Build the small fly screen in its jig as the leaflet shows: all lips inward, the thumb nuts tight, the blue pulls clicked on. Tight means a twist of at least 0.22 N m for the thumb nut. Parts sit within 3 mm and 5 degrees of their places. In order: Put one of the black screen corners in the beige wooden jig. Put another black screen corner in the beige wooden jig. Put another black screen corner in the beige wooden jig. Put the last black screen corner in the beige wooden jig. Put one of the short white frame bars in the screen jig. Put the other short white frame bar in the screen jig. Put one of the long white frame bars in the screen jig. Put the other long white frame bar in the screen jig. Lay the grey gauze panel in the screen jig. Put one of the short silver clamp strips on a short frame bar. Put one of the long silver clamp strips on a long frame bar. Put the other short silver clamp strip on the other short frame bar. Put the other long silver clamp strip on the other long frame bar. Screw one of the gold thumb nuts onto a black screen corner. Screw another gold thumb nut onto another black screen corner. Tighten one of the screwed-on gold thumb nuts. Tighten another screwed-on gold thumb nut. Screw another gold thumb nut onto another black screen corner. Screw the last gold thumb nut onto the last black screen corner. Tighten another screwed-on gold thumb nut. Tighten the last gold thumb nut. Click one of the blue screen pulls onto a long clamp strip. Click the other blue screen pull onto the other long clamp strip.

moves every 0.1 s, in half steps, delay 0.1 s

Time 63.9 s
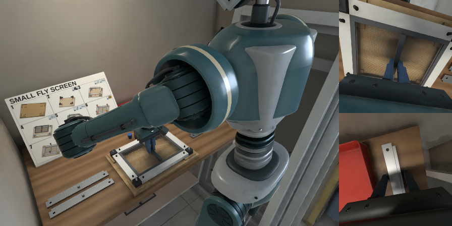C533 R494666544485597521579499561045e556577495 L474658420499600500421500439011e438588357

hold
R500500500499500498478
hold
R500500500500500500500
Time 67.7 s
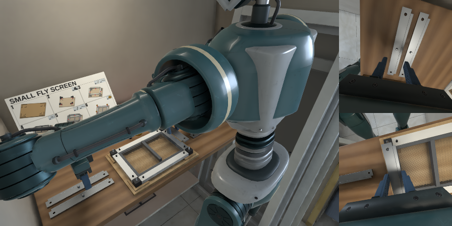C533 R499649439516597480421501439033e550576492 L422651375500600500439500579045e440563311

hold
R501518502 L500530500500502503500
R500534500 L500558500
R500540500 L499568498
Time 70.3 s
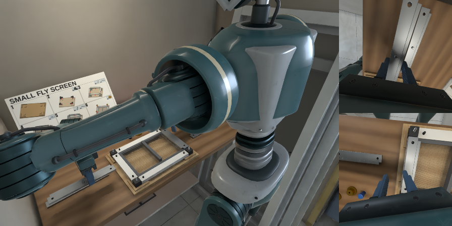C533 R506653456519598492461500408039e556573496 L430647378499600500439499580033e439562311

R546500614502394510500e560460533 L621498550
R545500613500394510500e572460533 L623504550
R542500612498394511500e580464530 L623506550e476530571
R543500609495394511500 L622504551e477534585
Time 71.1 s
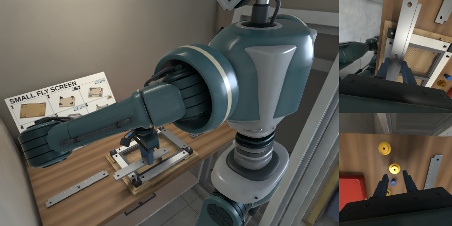C533 R525653501503600505589499454039e588561506 L479648399499600500439500580033e433578343

R533500577492420503500 L586504535
R525500560495438503500 L564502525
R513500532498466501500 L535502515502498499500
R505500511500488500500
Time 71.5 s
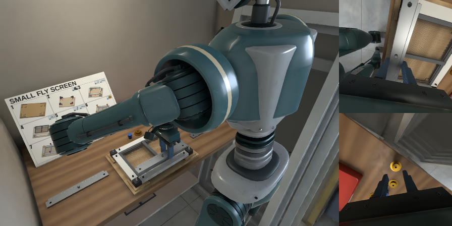C533 R530653513500600501600500496039e595560505 L493649405499600500439499579033e437585357

L500500500
hold
hold
L500502500
L500516500
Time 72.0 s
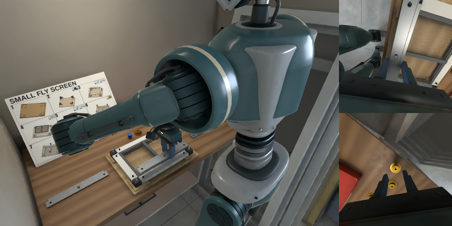C533 R530653513501600501600499497039e595560505 L493649405499600500439499579033e437585357

L500532500
L500538500498500501500
L498534501
L498524501
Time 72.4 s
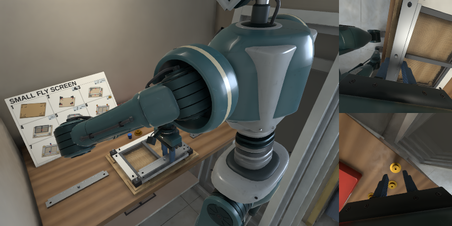C533 R530653513501600501600499497039e595560505 L493656405499600500439500579033e438588357

L500516500
L500512500
L500510500
hold
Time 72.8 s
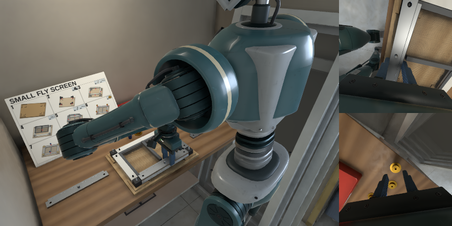C533 R530653513501600501600499497039e595560505 L493659405499600500439500579033e439589357

hold
L500504500500500500515
L500504500500500500506
hold
hold
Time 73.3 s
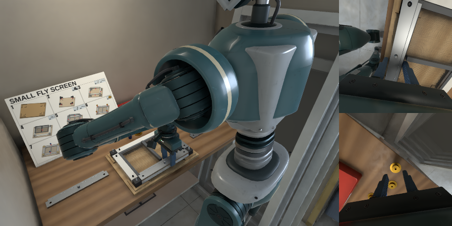C533 R530653513501600501600499497039e595560505 L493659405499600500439499579039e439590357

L499490498
L499466498e492480506
L512452516
L534456545
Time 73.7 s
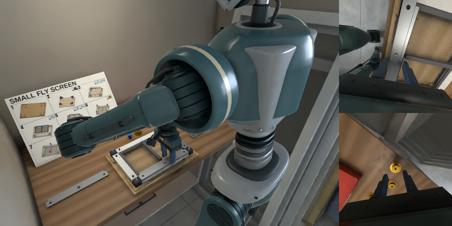C533 R530653513501600501600499497039e595560505 L493653406499600500439499579039e438587359

R500500500 L556474576500500500506
L568490596
L577500605
L581504607500502500500
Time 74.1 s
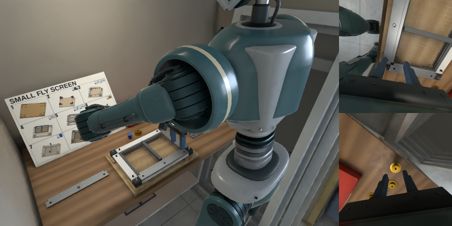C533 R530653513501600501600499497039e595560505 L506650424499600500439500579045e447591380

L580504610
L577504609
L577504610
L579506608
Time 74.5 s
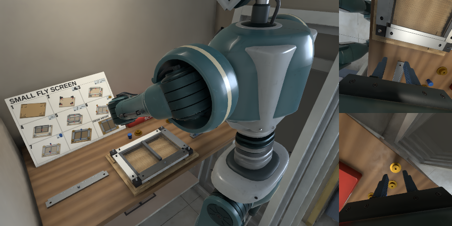C533 R530653513501600501600499497039e595560505 L523651447499600499439500579045e466592401

L571506597
L554504577
L532502549
L513502522
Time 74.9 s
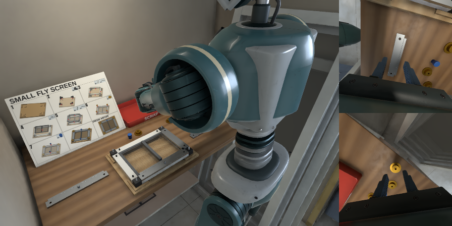C533 R530653513501600501600499497039e595560505 L535652463499600499439500579045e482590412

hold
hold
hold
hold
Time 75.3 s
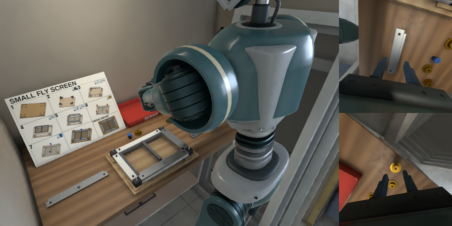C533 R530653513501600501600499497039e595560505 L535652464499600500439500579045e483590412

L500530500
L499558498
L499566498
L498556501
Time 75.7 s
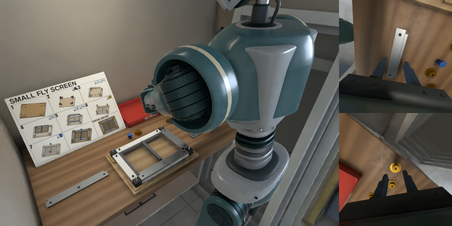C533 R530653513501600501600499497039e595560505 L535662464499600499439500579045e485594411

L500538500
L500520500
hold
hold
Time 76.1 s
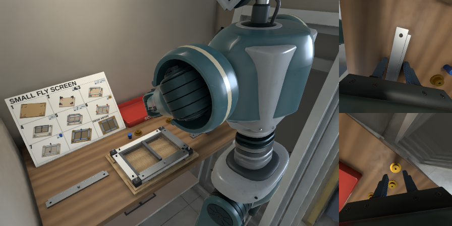C533 R530653513501600501600499497039e595560505 L535667464499600500439500579045e487595410

L500500500500500500478
hold
hold
hold
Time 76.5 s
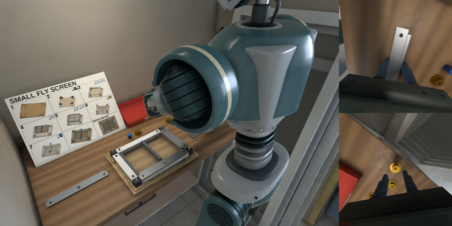C533 R530653513501600501600499497039e595560505 L535667464499600500439500579033e487595410

hold
hold
L500470500
L499438498
L491414494500504500500
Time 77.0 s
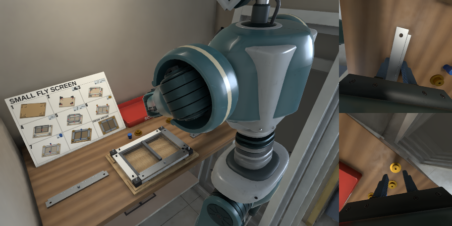C533 R530653513501600501600499497039e595560505 L535663464499600500439499579033e484593411

L478412483500512500500
L446436462500528500500e426478479
L416468440499544498500
L397492426497552500500
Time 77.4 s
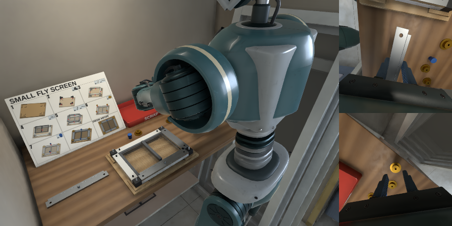C533 R530653513501600501600499497039e595560505 L527648458499600501451499587033e469588407

L393500421497556500500
L392504420498558501500
L392506420498558501500
L390506421498558501500
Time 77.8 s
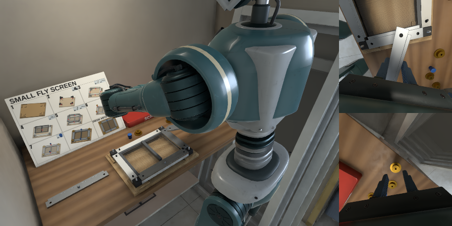C533 R530653513501600501600499497039e595560505 L505647442499600501489499599033e449583390

L390504421497556500500
L392504420497556500500
L392504420500556500500
L393504421500558500500
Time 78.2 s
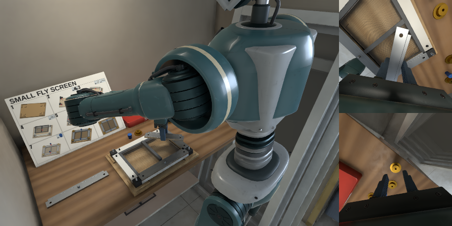C533 R530653513501600501600499497039e595560505 L483648425499600500529500596033e435575367

L391502422498558501500
L391502422498556501500
L397502423498554501500
L416502437500546500500
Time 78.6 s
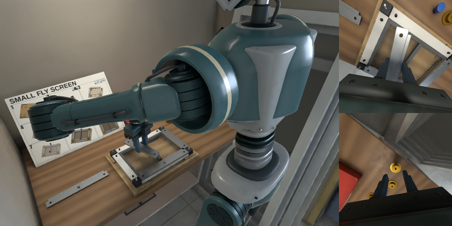C533 R530653513501600501600499497039e595560505 L461648409499600501565500576033e431567343

L439502455500534500500
L467502477498518501500
L487500492
L498500501500502500500
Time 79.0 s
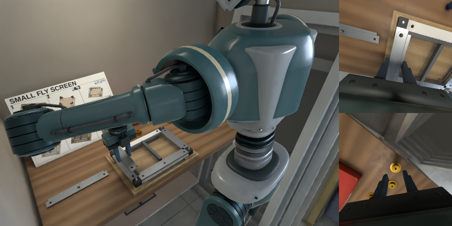C533 R530653513501600501600499497039e595560505 L450649401499600500579500562033e431565335

L500500500
hold
L502502499
L501516502
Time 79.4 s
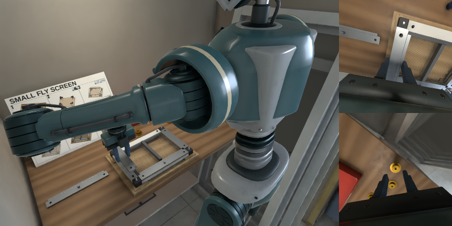C533 R530653513501600501600499497039e595560505 L450649401500600501579500561033e431565335

L501530502
L501538502
L500534500
L500524500
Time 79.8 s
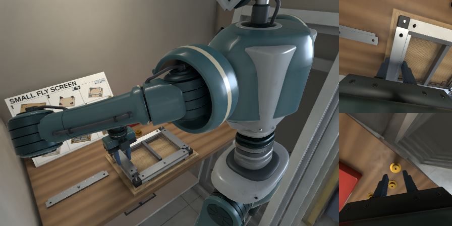C533 R530653513501600501600499497039e595560505 L450655401500600500579500561033e432568337

L500516500
L500512500
L500510500
L500506500
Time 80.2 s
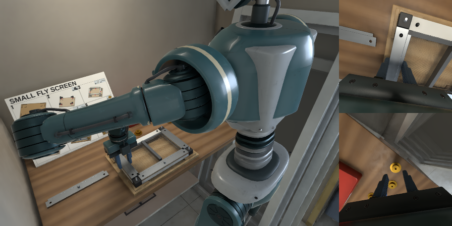C533 R530653513501600501600499497039e595560505 L450658401500600501579500561033e432569337

hold
hold
L502502499497500500514
L502502499497500500506
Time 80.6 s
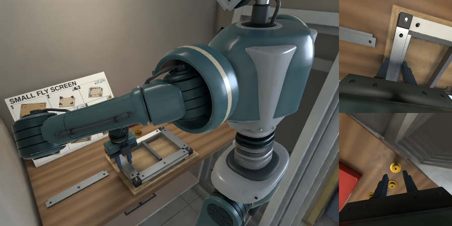C533 R530653513501600501600499497039e595560505 L450659401499600501579500561033e432569338

hold
hold
L500488500
L499466498
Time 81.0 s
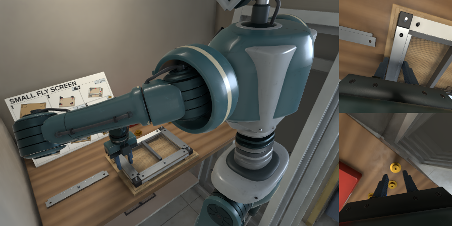C533 R530653513501600501600499497039e595560505 L450658401499600500579501561039e432569338

L484452494500482500500
L461458483500452500500
L440476474500426500506
L425492467500410500500e507484458
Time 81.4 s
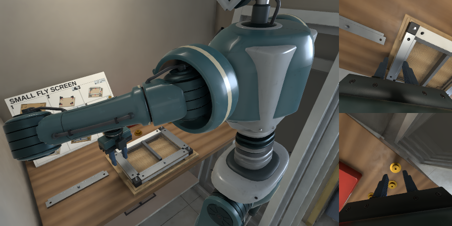C533 R530653513501600501600499497039e595560505 L443650398499600500558500582039e432565331

L421502465500402500500
L420504466500400500500
L421506465500400500500
L419506464501402502500
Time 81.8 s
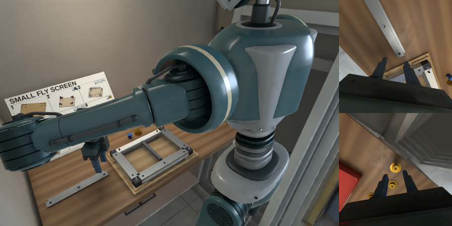C533 R530653513501600501600499497039e595560505 L427651391500600500490500599045e434564324

L425504467500410503500
L440504474500426500500
L461502483500452500500
L483502493500478500500
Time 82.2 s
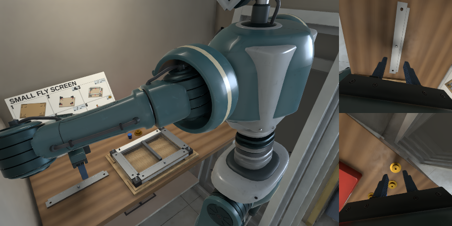C533 R530653513501600501600499497039e595560505 L414651385500600500441500580045e435564321

L496500498
hold
hold
L500528500
L500558500500502503500
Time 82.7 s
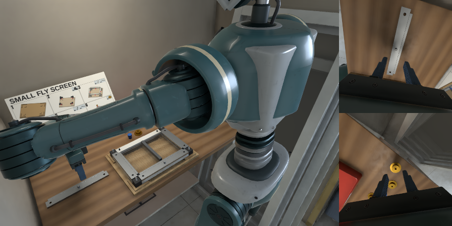C533 R530653513501600501600499497039e595560505 L414652385500600500439500579045e435565322

L500570500e494520529
L500558500e496518522
L498536501e497512517
L500520500e501508504
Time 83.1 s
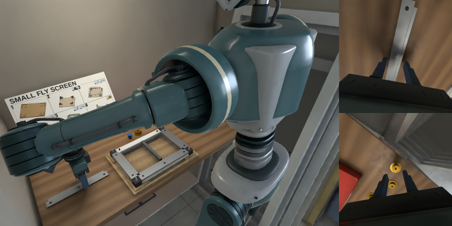C533 R530653513501600501600499497039e595560505 L413665385499600500439500579045e434569326

hold
hold
hold
L500500500500500500478
hold
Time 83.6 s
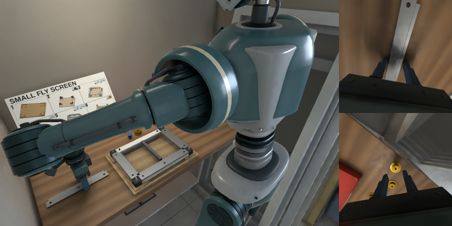C533 R530653513501600501600499497039e595560505 L413666385499600500439499579045e434569327

hold
hold
hold
hold
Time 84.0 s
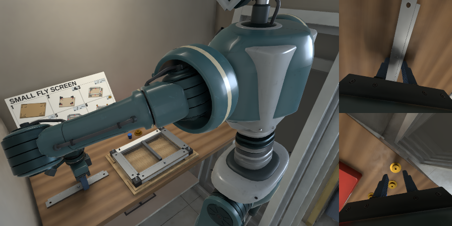C533 R530653513501600501600499497039e595560505 L413666385499600500439499579033e434569327

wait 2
L502470499
L503438500500498500500
L505414507500486500500
L514412517499468498500
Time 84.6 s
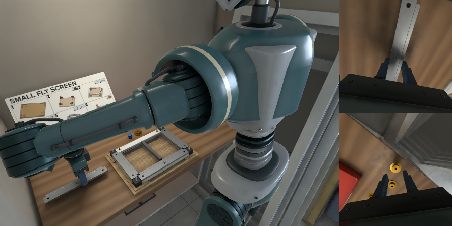C533 R530653513501600501600499497039e595560505 L414655385499600500436499577033e434565323

L530436535499436498500
L544468552500408500500
L551492559500394500500e488508542
L551500562500390500500e487508548
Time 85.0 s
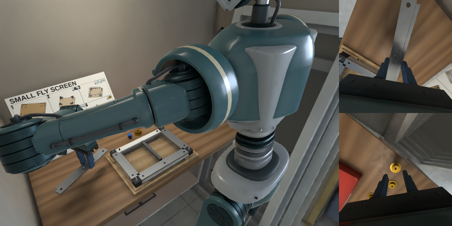C533 R530653513501600501600499497039e595560505 L422647394499600499404500529033e433565326

L551502562500390500500
L553502561500390500500
L553502561500390500500
L553504561500390500500
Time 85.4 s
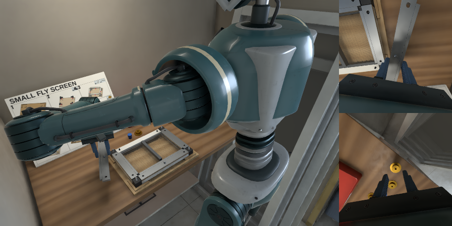C533 R530653513501600501600499497039e595560505 L434647409500600499417500444033e431568337

L551504559500390500500
L551504559501390502500e502518558
L550502560501390502500
L551502562500388500500
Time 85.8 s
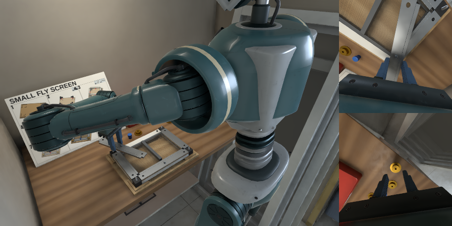C533 R530652513501600501600499497039e595560505 L443648420500600500471500404033e432572349

L553504561500388500500
L550504557500392500500
L543502550500406500500
L535500539500426500500e512514541
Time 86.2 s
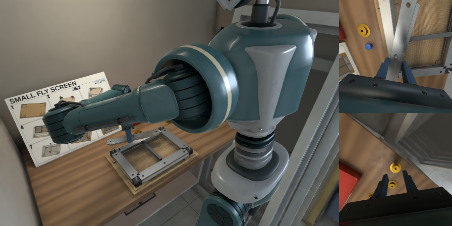C533 R530653513501600501600499497039e595560505 L453649432500600500545500411033e435579361

L519500523500458500500e507504527
L506500508502484499500
hold
hold
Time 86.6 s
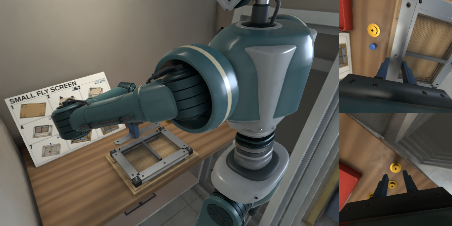C533 R530653513501600501600499497039e595560505 L456649435500600501561501421033e436579364

L500516500
L500532500498500501500
L500540500
L500534500
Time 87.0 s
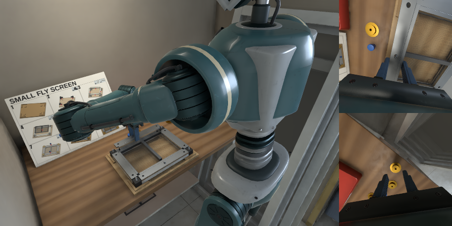C533 R530653513501600501600499497039e595560505 L456654435500600500561500421033e437582365

L500524500
L500516500
L500512500
L500514500
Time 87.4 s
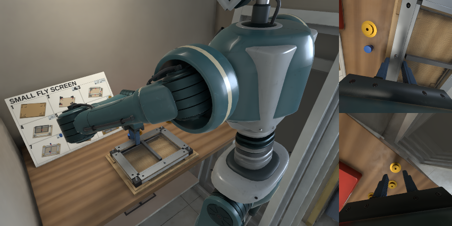C533 R530652513501600501600499497039e595560505 L456657435499600500561500421033e437583366

hold
L500514500502500499500
hold
hold
L500500500
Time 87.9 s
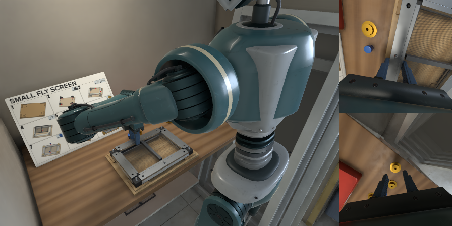C533 R530653513501600501600499497039e595560505 L456657435499600500561500421033e437583366

L500488500
L500486500
hold
hold
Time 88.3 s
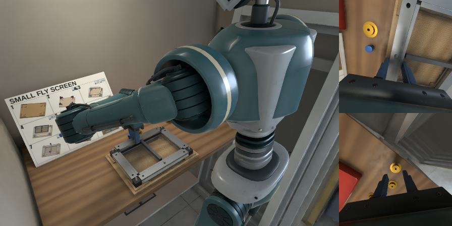C533 R530653513501600501600499497039e595560505 L456655435499600500561501421033e437583365

hold
L500504500
L502508499
L502512499
L501512502
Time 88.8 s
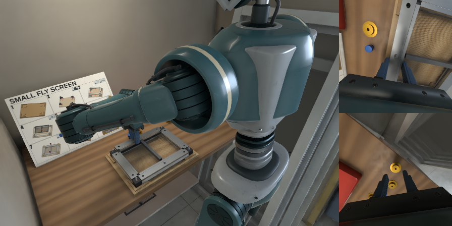C533 R530653513501600501600499497039e595560505 L456657435499600500561501421033e437583365

L501512502
L500514500
hold
hold
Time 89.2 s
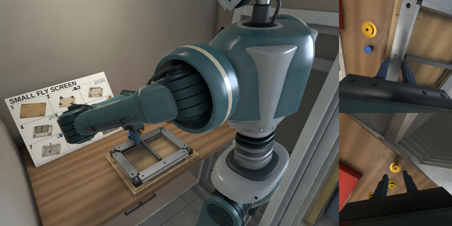C533 R530652513501600501600499497039e595560505 L456657435499600500561501421033e438583366

hold
L500500500
L500488500
L500486500
